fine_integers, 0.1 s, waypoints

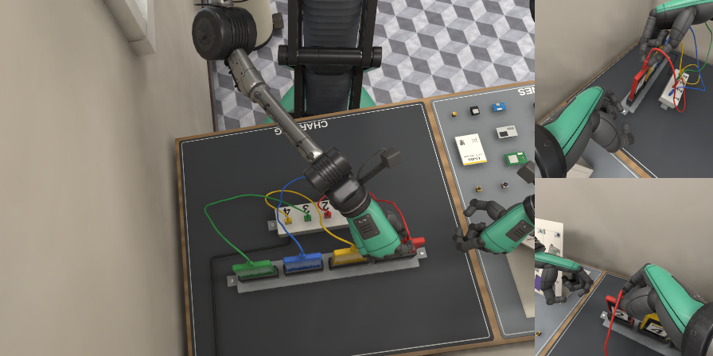R 573 160 191, -13 56 -82, 95 29 6, 0, tips 17 38 124, 16 56 125, 7 45 63, -10 43 56, -22 42 51. L 516 277 136, -39 -47 -79, -89 41 19, 13, tips 18 -27 107, 17 -67 108, 6 -44 74, -10 -40 66, -22 -39 59. Base. Camera 771 2 1021, -34 -13 -93, -10 99 -10
57255,16036,19147,-15433,-21233,-5538,0,1658,3813,12402,1612,5568,12511,665,4527,6255,-1043,4331,5557,-2198,4209,5069,51564,27650,13561,14134,-20647,2342,1298,1771,-2728,10670,1737,-6678,10772,634,-4374,7369,-1008,-4003,6591,-2152,-3850,5928,0,0,0

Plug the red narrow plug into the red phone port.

57261,15949,18588,-15458,-21219,-5440,0,1530,4700,12109,1766,4646,12200,659,4450,6304,-1019,4275,5572,-2158,4204,5069,51591,27683,13559,14041,-20662,2356,1333,1771,-2672,10707,1802,-6607,10765,633,-4381,7386,-1018,-4013,6524,-2124,-3839,5921,44,33,-1
